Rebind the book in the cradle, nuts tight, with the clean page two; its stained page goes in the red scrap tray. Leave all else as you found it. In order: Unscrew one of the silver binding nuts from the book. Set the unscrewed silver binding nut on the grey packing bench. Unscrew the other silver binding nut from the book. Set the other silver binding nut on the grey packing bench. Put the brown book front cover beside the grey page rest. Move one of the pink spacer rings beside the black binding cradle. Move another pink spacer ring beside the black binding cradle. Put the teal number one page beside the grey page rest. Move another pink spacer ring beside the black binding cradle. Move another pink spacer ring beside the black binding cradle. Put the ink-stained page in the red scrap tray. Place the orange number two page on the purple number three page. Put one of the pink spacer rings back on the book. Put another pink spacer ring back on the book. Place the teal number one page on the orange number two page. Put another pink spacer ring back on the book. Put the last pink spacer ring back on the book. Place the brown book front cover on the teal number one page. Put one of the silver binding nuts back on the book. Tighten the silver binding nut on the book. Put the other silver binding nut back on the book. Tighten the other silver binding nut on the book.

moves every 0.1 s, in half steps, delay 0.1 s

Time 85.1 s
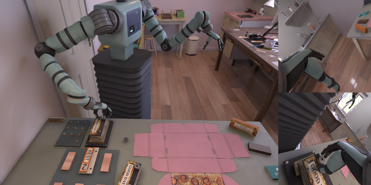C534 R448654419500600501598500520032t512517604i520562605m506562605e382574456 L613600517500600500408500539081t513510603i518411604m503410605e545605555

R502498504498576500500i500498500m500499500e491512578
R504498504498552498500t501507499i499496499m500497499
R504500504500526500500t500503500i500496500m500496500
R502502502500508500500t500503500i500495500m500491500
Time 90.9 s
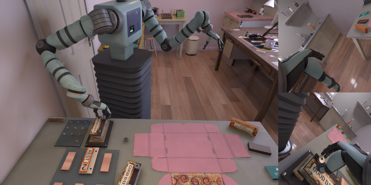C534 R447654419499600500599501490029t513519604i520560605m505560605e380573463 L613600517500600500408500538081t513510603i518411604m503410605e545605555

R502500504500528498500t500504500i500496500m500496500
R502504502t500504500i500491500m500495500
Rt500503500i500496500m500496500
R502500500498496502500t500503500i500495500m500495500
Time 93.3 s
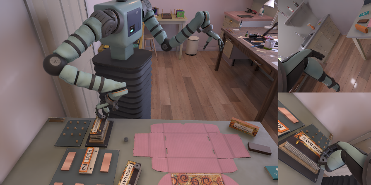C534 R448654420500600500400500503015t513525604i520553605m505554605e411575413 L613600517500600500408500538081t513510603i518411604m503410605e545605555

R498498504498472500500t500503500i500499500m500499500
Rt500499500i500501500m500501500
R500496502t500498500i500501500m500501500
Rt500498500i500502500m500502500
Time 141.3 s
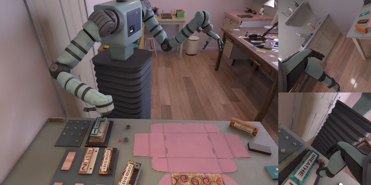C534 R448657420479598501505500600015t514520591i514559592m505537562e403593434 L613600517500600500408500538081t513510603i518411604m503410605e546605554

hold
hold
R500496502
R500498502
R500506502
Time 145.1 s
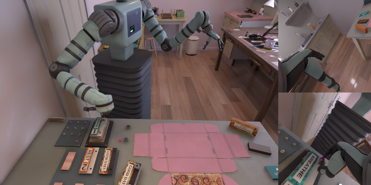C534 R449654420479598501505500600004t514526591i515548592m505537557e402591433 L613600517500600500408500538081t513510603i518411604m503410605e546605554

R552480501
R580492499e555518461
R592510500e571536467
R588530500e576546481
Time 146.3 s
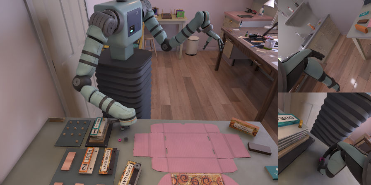C534 R472674419479598502505499600005t514526591i515548592m505538555e426608432 L613600517500600500408500538081t513510603i518411604m503410605e546605554

Rt500498500i500502500
Rt500497500i500502500
Rt500494500i499508499m500500502
Ri499509499m500500504
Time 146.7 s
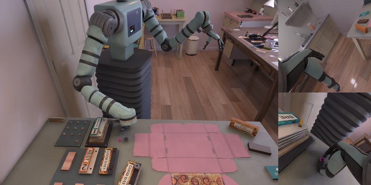C534 R472674419479598501505500600008t514523590i515550592m505537557e426608432 L613600517500600500408500538081t513510603i518411604m503410605e546605554

Rt500498500m500500504
Rm500500504
Ri500501500
hold
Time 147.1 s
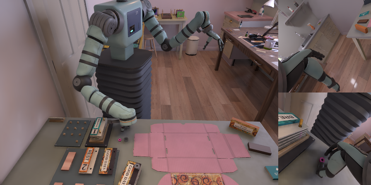C534 R472674419479598501505500600015t514520590i514559591m505537562e426608432 L613600517500600500408500538081t513510603i518411604m503410605e546605554

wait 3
R498480502
R498458502
R498434504
R494414502500510498500e463456471
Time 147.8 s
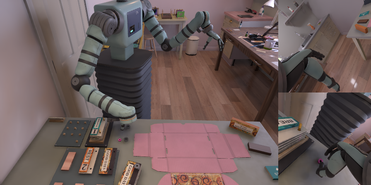C534 R472668419479598501505500600015t514520590i514559591m505537562e422604428 L613600517500600500408500538081t513510603i518411604m503410605e546605554

R478412494500540494500e436456499
R458422485500570490500e411462534
R442450481496590490500e409482574
R436476479494598490500e422500607
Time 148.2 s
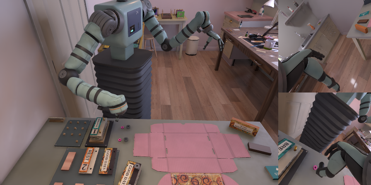C534 R466651417486599506540500591015t514520590i514559591m505537562e405596435 L613600517500600500408500539081t513510603i518411604m503410605e545605554

R434490479492600490500e442510625
R434496479490600492500e460514633
R434498479488598494500e478516630
R436500479488590498500e494516618
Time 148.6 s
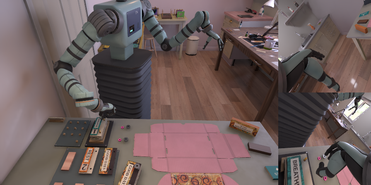C534 R453649412498600506592499539015t514520590i514559591m505537562e396599462 L613600517500600500408500538081t513510603i518411604m503410605e546605555

R448506485490566500500
R464512491492542500500
R480508496496522500500
R494502498
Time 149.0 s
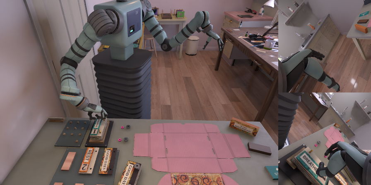C534 R443651409501600500600499497015t514520590i514559591m505537562e398601475 L613600517500600500408500538081t513510603i518411604m503410605e546605554

hold
hold
hold
hold
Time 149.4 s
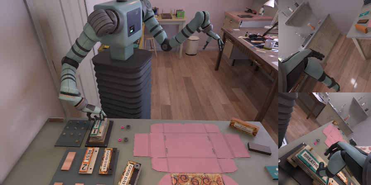C534 R443651409500600500600500496015t514520590i514559591m505537562e398601476 L613600517500600500408500539081t513510603i518411604m503410605e546605554

hold
R502496502
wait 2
R500498500
hold
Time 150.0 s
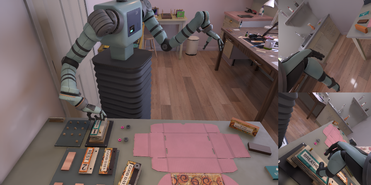C534 R443651409500600500600500496015t514520590i514559591m505537562e398601475 L613600517500600500408500538081t513510603i518411604m503410605e546605554

Rt500500501i500501502m500500501
Rt500495507i500507509m499501510
Rt500484513i501519513m499509527
Rt501475512i503524511m499533540
Rt499474506i505522504m501550532
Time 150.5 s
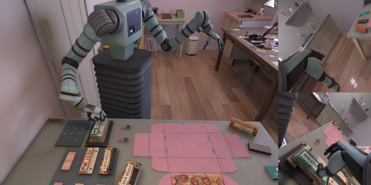C534 R443651409500600500600500496032t514511600i514572603m504539580e398601475 L613600517500600500408500538081t513510603i518411604m503410605e546605554

Rt498483501i504510501m501540517
Rt498492499i503505499m501526503
Rm501511499
hold
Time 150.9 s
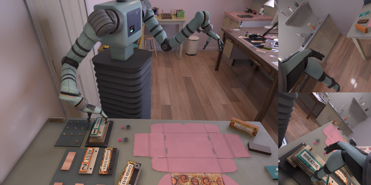C534 R443651409500600500600500496081t513490603i519588605m505586606e398601475 L613600517500600500408500538081t513510603i518411604m503410605e546605554

Rm500502500
R500500502t500505501i501495501m500494500
R500504502t500510501i501490501m500494500
R500508502t500508501i500495501m500495500
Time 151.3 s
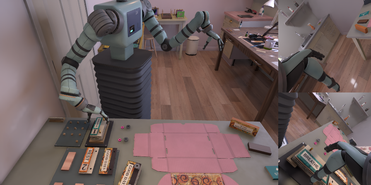C534 R443652409500600500600500496081t513492604i520585606m505586605e398601475 L613600517500600500408500539081t513510603i518411604m503410605e546605554

R500508502t500506500i500499499m500495500
R502508502t500502500i500499499m500495500
R500508502t500503500i500500499m500498500
R500508502t499500500i500499500m500498500e496496498
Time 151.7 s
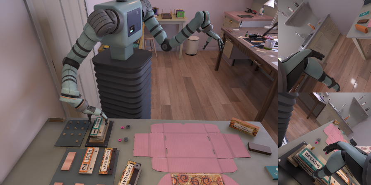C534 R443654409500600500600500496068t513500605i520580605m505580605e399602476 L613600517500600500408500538081t513510603i518411604m503410605e546605554

R500508502i500499500e492490496
R500510502t500499500e496494496
R500514502
R500514502
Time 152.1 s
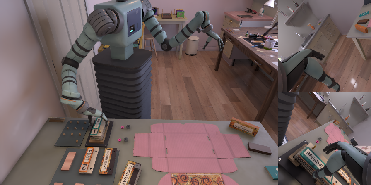C534 R443657409500600500600500496067t512500604i520579605m505579605e399602475 L613600517500600500408500539081t513510603i518411604m503410605e545605555

R500508502
hold
hold
Rt500503500i500497500m500497500
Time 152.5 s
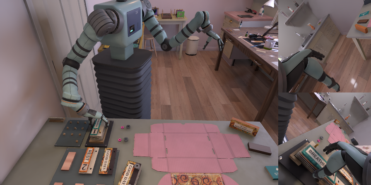C534 R443659409500600500600500496067t513500605i520579605m505579605e399602475 L613600517500600500408500538081t513510603i518411604m503410605e545605555

Rt500505500i500495500m500495500
Ri500495500m500495500
Rt500505500i500495500m500495500
Rt500501500i500499500m500499500
Rt500504500i500498500m500498500
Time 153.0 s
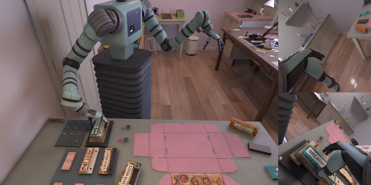C534 R443659409500600500600500496056t513505605i520573605m505573605e399602475 L613600517500600500408500538081t513510603i518411604m503410605e545605555

Rt500504500i500498500m500498500
hold
Rt500504500i500497500m500497500
hold
R500494502t500504500
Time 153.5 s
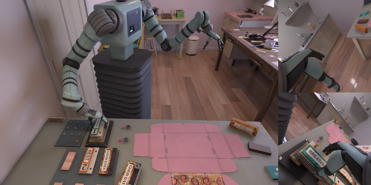C534 R443659409500600500600500496054t513506604i520572605m505572605e399602475 L613600517500600500408500538081t513510603i518411604m503410605e545605555

hold
hold
hold
R500496502498502500500
hold
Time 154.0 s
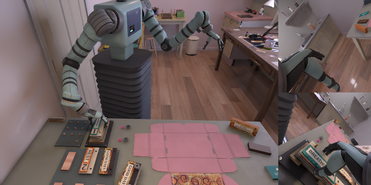C534 R443659409500600500600500495053t513506604i520572605m505572605e399602476 L613600517500600500408500538081t513510603i518411604m503410605e545605555

R502494504498500500500
R502490502
R500486502
R500484502
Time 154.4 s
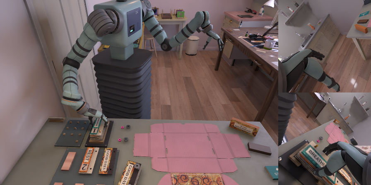C534 R443658409500600499600500495053t513506604i520572605m505572605e399602476 L613600517500600500408500538081t513510603i518411604m503410605e545605555

R500486502
R500486500
R500484500
R500484502
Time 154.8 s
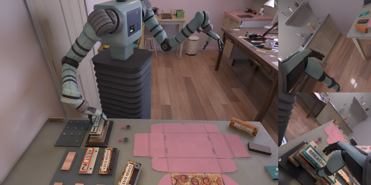C534 R443655409500600499600500495053t513506604i520572605m505572605e397600476 L613600517500600500408500538081t513510603i518411604m503410605e545605555

R500484502
R500484502
hold
hold
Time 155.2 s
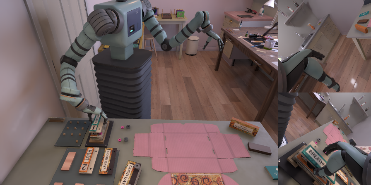C534 R443653409500600499600500495053t513506604i520572605m505572605e396599476 L613600517500600500408500538081t513510603i518411604m503410605e545605555

hold
R494490492
R486482478
R473486456
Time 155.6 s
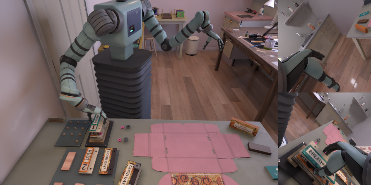C534 R442651408500600499600500495053t513506604i520572605m505572605e395598473 L613600517500600500408500538081t513510603i518411604m503410605e545605555

R461494435e497496446
R453498423e501498436
R449498417e503492428
R448496415e507488424
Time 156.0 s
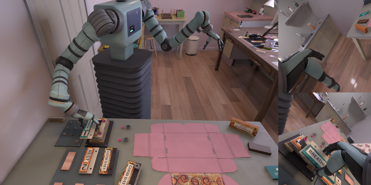C534 R433651393501600499600499495053t513506604i520572605m505572605e395596459 L613600517500600500408500539081t513510603i518411604m503410605e546605554

R448496415498500500500
R449506419
R453520425
R465546443
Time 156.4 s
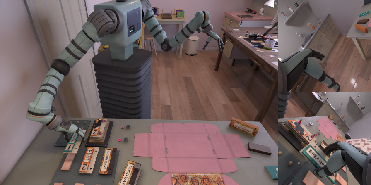C534 R421652375502600499600498495053t513506604i520572605m505572605e399594441 L613600517500600500408500539081t513510603i518411604m503410605e546605555

R479568464
R492566486
R498550500
R500528504
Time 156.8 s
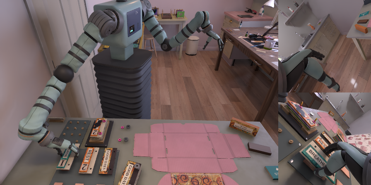C534 R417666368502600499600498495053t513506604i520572605m505572605e409596431 L613600517500600500408500539081t513510603i518411604m503410605e546605555

R500512504t501503500i500498500m500498500
Rt500501500i500499500m500499500
R500498502t500499500i500501500m500501500
Rt500499500i500502500m500502500
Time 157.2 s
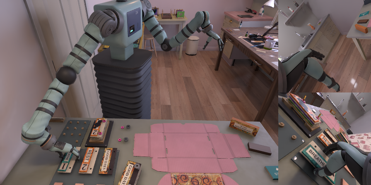C534 R417669368501600499600499495054t513505604i520572605m505572605e410597431 L613600517500600500408500538081t513510603i518411604m503410605e546605555

Rt500498500i500503500m500503500
Rt500497500i500503500m500503500
Rt500495500i500505500m500505500
hold
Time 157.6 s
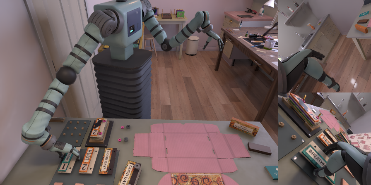C534 R417669368501600499600499495059t513503604i520575605m505575605e410597431 L613600517500600500408500538081t513510603i518411604m503410605e546605555

hold
hold
hold
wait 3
R500484502
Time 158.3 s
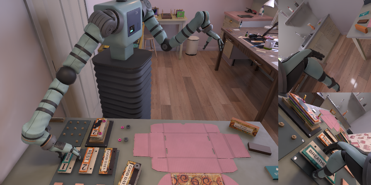C534 R417669368501600499600499495066t513500604i520579605m505579605e410597431 L613600517500600500408500538081t513510603i518411604m503410605e546605555

R500472502
R500464504
R500462502500500500500
R500474502
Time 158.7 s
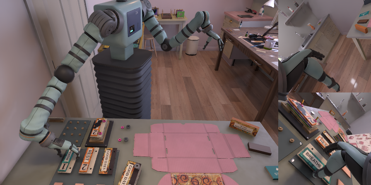C534 R417662368501600499600499495066t513500604i520579605m505579605e406595434 L613600517500600500408500538081t513510603i518411604m503410605e546605555

R500488502
hold
hold
hold
Rt500499500i499502500m500495499
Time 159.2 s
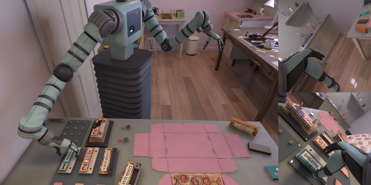C534 R417661368501600499600499495066t513500604i520579605m505579605e405595434 L613600517500600500408500539081t513510603i518411604m503410605e546605555

Rt500496500i497505500m499478492
Rt500492499i494508499m499465478
Rt500491499i494508499m500465466
Rm500479466
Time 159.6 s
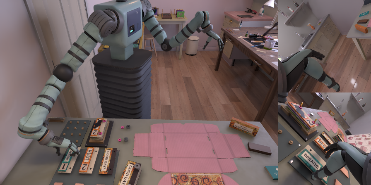C534 R417661368501600499600499495060t513493604i515587605m504545585e405595434 L613600517500600500408500538081t513510603i518411604m503410605e546605555

Rm500492481
Rm501498490
hold
R500494502500498500500t500502501i499493502
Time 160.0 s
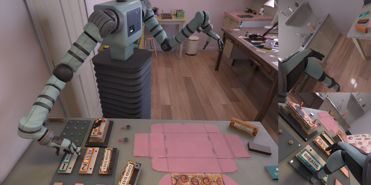C534 R417661368501600499600499495060t513490603i513589604m505537564e405595434 L613600517500600500408500538081t513510603i518411604m503410605e546605555

R502482504500494500500t500507501i499487495
R506468508502486500500t500510498i499485491m500500499
R522458522504468502500t500512494i500488487
R537454539508448502500i501491490
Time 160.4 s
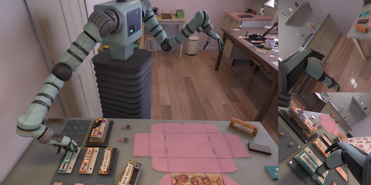C534 R420656370500600500600500508043t512498602i512572596m505537563e403593434 L613600517500600500408500538081t513510603i518411604m503410605e546605555

R549468553512428502500i502490495
R557486559512414504500t497498492i501490498
R559494559512408506500i501495500
R559496559512406508500t499499488i500495500
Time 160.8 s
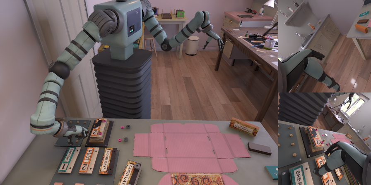C534 R431652382494600506577501564029t513507599i514561591m505537562e404590430 L613600517500600500408500538081t513510603i518411604m503410605e546605555

R561496561510408510500t500506492
R561500565508410512500t501511495e524500476
R555514561506422510500t501510497e530514483
R545528551504438508500e534524491
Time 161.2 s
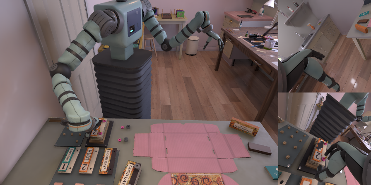C534 R443653394481598504522501598020t514515591i514558592m505537562e409590425 L613600517500600500408500538081t513510603i518411604m503410605e546605555

R527532531502462504500
R510528512t500502500
R500516504500496500500
Rt500502499i501496499m500500499
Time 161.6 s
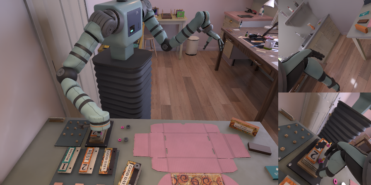C534 R447660398479598501505500600016t514519591i514558592m505537562e413595425 L613600517500600500408500539081t513510603i518411604m503410605e546605555

R500498502t500501500i500501500m499500500
Rt500501500i500501500m500500501
Rm500500501
hold
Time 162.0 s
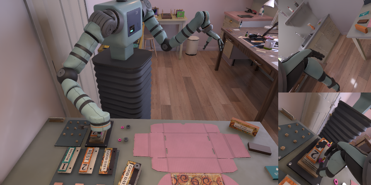C534 R447660398479598501504500600014t514520591i514558591m505537563e414595425 L613600517500600500408500538081t513510603i518411604m503410605e546605555

R498498502
R498504502500502498500
R498510502
R498510502
R498508502
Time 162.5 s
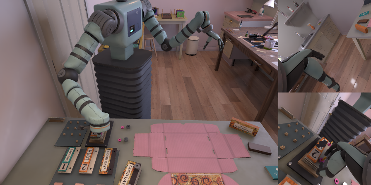C534 R447662398480598501505500600014t514520591i514558591m505537563e414596426 L613600517500600500408500538081t513510603i518411604m503410605e546605555

hold
R500500502
Rt500503500i500497500
Rt501505500i501495500
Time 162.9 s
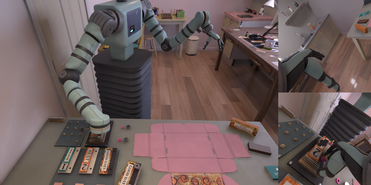C534 R447663398479598501505500600014t514520591i514558591m505537563e415597426 L613600517500600500408500539081t513510603i518411604m503410605e546605555

hold
Ri500495500
Rt500502500i500495500
hold
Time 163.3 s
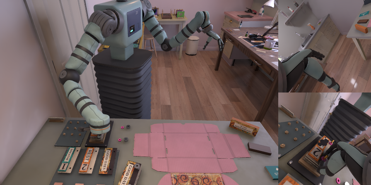C534 R447663398479598501505500600007t515525591i515553592m505537563e415597426 L613600517500600500408500538081t513510603i518411604m503410605e546605555

Ri500499500
Rt500500499i500498499m500500499
Rt500502498i501497498m500500497
hold
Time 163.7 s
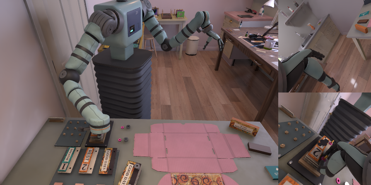C534 R447663398479598501505500600006t515525590i515551592m505537562e415597426 L613600517500600500408500538081t513510603i518411604m503410605e546605555

Rt501503499i501496499m500500497
R498492504m500500497
R498488504
R498486502t500504499i500496499m500500497
